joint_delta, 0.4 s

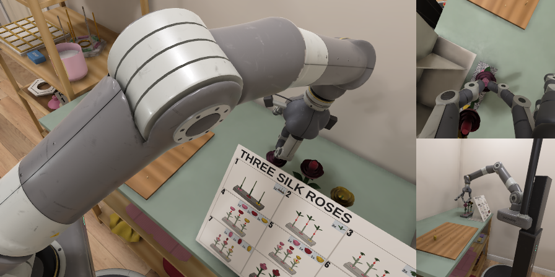R joints 15 42 30 78 -35 85 -61, 661 81 196, -15 15 -98, 65 76 2, 5, tips 0 -14 176, 30 120 160, 0 14 178, -30 121 160. Torso joints 766. Camera 268 -271 764, 31 60 -74, 91 -42 3

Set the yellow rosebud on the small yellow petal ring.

R500496500497499508497516t500487500i500504496m500510500r500505497
